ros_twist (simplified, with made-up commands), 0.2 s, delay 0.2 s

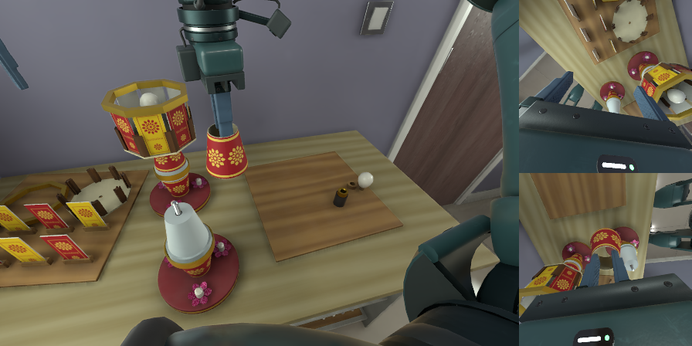R 418 -107 309, 0 -1 -100, -100 6 0, 22. L 523 211 373, 0 0 -100, 50 -86 0, 110. Base. Head -24 41. Camera 106 -34 484, 69 -30 -66, -40 -92 0

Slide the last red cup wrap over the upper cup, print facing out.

right_twist: {linear: {x: -0.097, y: 0.182, z: 0.012}, angular: {x: -0.03, y: 0.04, z: 0.07}}
right_gripper: {position: 0.024}
left_twist: {linear: {x: 0.000, y: 0.000, z: 0.000}, angular: {x: 0.00, y: 0.00, z: 0.00}}
left_gripper: {position: 0.110}
cmd_vel: {linear: {x: 0.000, y: 0.000}, angular: {z: 0.00}}
head: {pan: 0.00, tilt: 0.00}
